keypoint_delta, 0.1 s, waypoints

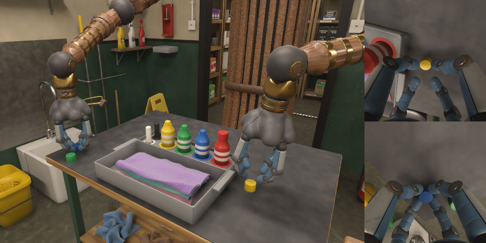R -377 408 796, 0 100 0, -36 0 -93, 22, tips 0 -19 179, 21 1 178, 1 22 178, -21 0 178. L 191 365 568, -11 99 8, 91 7 41, 40, tips 0 30 178, 29 -1 179, 0 -30 179, -30 0 179. Base. Camera 428, 0 37 93, 100 0 0

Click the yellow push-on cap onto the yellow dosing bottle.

R500501500493499486504499514t501522487i468497479m499468480r530503480 L500505501504501501495500498t500500500i500500500m501500500r500500500 B500500500
